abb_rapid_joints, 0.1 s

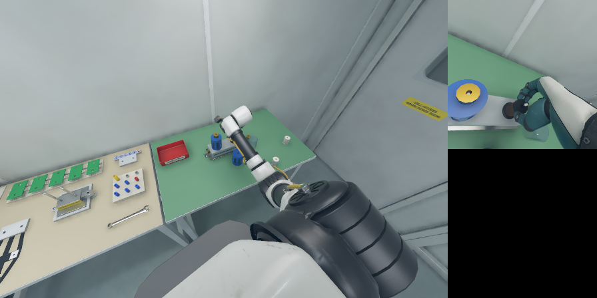R joints 19 24 90 5 -78 31, 522 -433 116, -1 0 -100, 85 -53 -1, 25, tips 15 28 123, 24 67 125, 5 69 124, -9 40 58, -21 39 53. Torso joints 453. Base. Head -34 50. Camera 54 -47 701, 53 -36 -77, -56 -83 0
MoveAbsJ [19.3,24.1,89.8,4.8,-77.7,30.7], vmax, fine, tool0;
g_MoveTo 24.8;
Set_thumb [15.2,28.4,123.5];
Set_index [23.9,67.5,124.6];
Set_middle [5.5,68.8,124.3];
Set_ring [-9.5,40.5,58.4];
Set_little [-20.9,39.3,53.5];
Set_torso [452.7];
Set_base [0.0,0.0,0.0];
Set_head [-34.2,50.1];

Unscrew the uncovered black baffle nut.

MoveAbsJ [17.6,33.0,90.7,30.0,-71.5,4.8], vmax, fine, tool0;
g_MoveTo 9.9;
Set_thumb [16.2,50.3,116.0];
Set_index [21.8,56.0,121.6];
Set_middle [5.5,57.3,120.3];
Set_ring [-9.5,41.2,56.9];
Set_little [-20.7,39.7,52.2];
Set_base [0.0,-0.1,0.0];
